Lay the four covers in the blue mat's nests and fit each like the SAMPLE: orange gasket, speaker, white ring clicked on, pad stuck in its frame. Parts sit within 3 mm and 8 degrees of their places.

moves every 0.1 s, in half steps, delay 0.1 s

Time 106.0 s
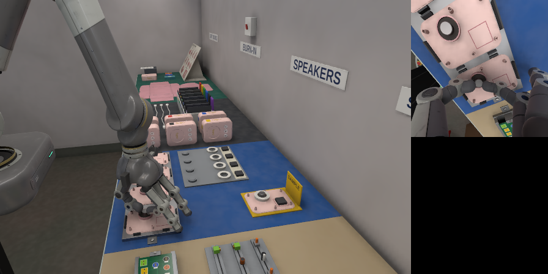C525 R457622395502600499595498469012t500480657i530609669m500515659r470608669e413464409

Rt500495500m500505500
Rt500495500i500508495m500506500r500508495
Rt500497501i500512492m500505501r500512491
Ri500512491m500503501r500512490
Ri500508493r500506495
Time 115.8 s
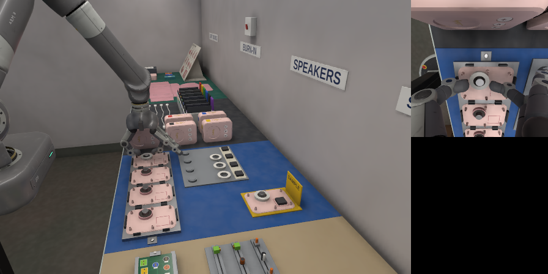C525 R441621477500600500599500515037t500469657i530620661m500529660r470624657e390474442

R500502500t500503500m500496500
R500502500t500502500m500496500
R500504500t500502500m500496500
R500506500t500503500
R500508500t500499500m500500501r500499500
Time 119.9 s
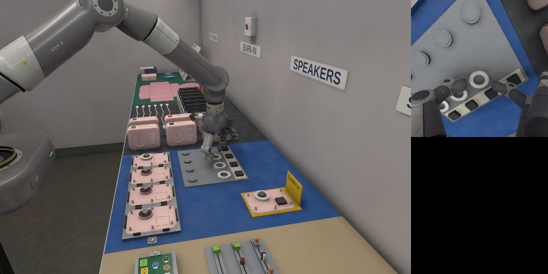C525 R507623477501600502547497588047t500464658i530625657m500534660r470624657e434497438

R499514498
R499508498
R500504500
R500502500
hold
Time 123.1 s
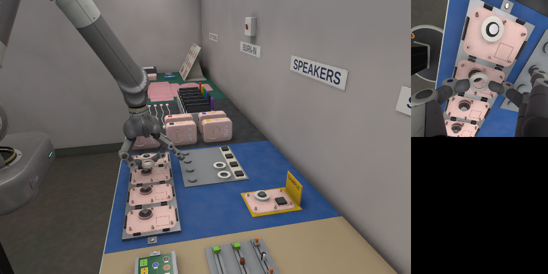C525 R447617450504600502589496545036t500469658i530611668m500528660r470611668e397465425

hold
hold
R500498500
hold
hold
R500510500
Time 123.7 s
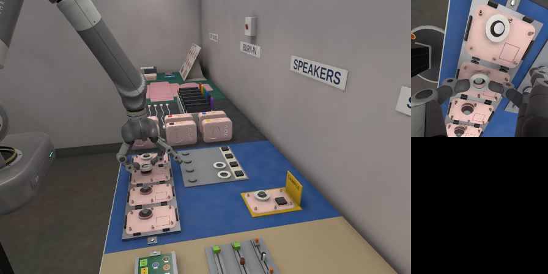C525 R446618450503600501590496544036t500469658i530611668m500528660r470611668e397465426

R500520500501500502500
R499522498
R501518497
R499512498
R500506500
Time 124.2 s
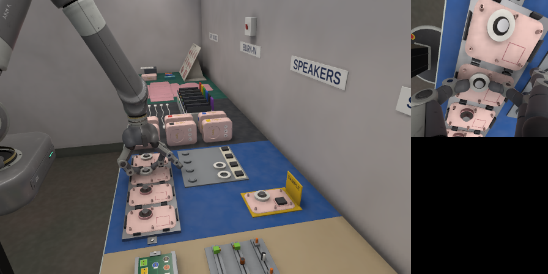C525 R446623450503600502590497544036t500469658i530611668m500528660r470611668e400467428

R500504500498500501500
hold
R500504500
hold
Rm500498500
Rt500501500m500499500
Rt500499500m500501500
R500502500499500503500t500498500m500502500
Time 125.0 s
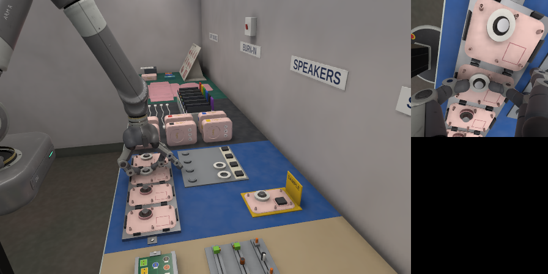C525 R447623450502600501590497544036t500469658i530611668m500528659r470611668e401468429

R500496500498500505500
R500488500
R498484501i500505497r500505497
Ri500509493r500509493
R501498502i500510492m500501501r500510492
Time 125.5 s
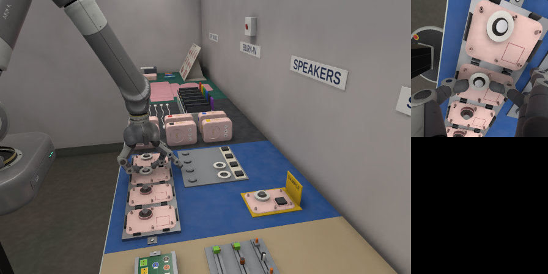C525 R446621450500600500590500545039t500467658i530612667m500530659r470612667e400467428

hold
Ri500504497r500504497
Rt500505500i500508493m500496500r500508493
Rt500506500i500508493m500495500
R500502500m500495500
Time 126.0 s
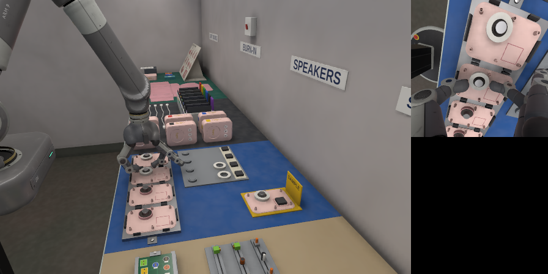C525 R446621450500600500590500544039t500467657i530619662m500530660r470619662e400467428

Rm500495500
R500502500t500502500m500495500
R500502500t500502500
R500504500t500503500
R500506500t500499500
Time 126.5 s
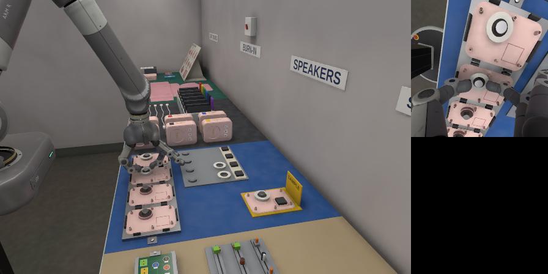C525 R446621450500600500590500544026t500473658i530622659m500522660r470621660e400467428

R500510500t500499500i500501499m500499500r500503498
R499514498t500499500r500502498
R499520498r500501499
R499526498i500501499r500499501
R497530499r500498502
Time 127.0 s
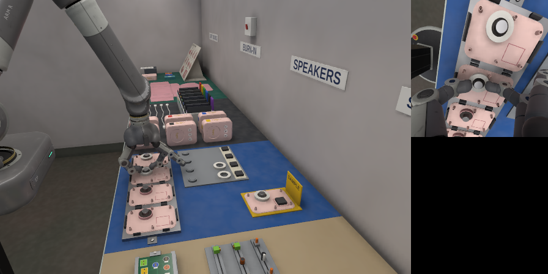C525 R447623450500600501590500544024t500473656i530621660m500521658r470623659e402468429

R497532499
R497534499r500500499
R499534498
hold
hold
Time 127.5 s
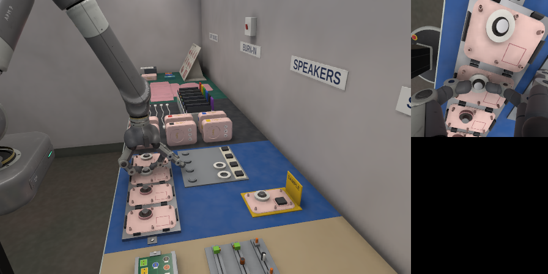C525 R447623450500600501590499544026t500473654i530620661m500522655r470618663e402469429

R502502499t500500504i500503497m500500504r500503497
R512476501t500496505i500504496m500505505r500506495
R545466508500496500500t500492502i500505496m500512502r500507494
R576468512500492500500t500491501i500503497m500513501
R597484516499492498500i500503497m500509500e536520517
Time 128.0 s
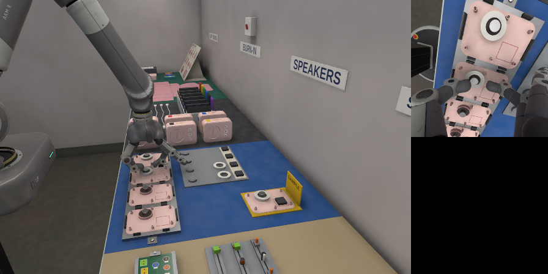C525 R451619451500600500589500546032t500470658i530619662m500525660r470619662e401468427

R603494520501492497500i500505496r500505496e544530524
R603496520502490499500i500503497
R604496517502490499500r500503497
R607498518501490497500i500505496
R605500519501490497500i500503497
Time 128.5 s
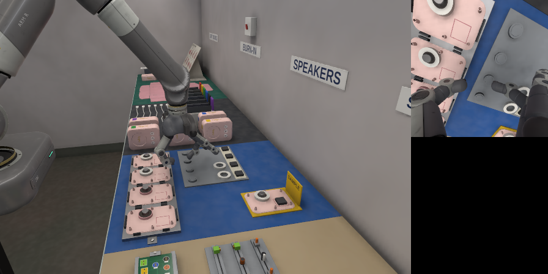C525 R479616456500600500585500553048t500463658i530619662m500534660r470624657e415476432

R603504520501492497500i500506494
R600506517503492496500
R580512514504492498500i500505496
R557516508502494499500
R530510505
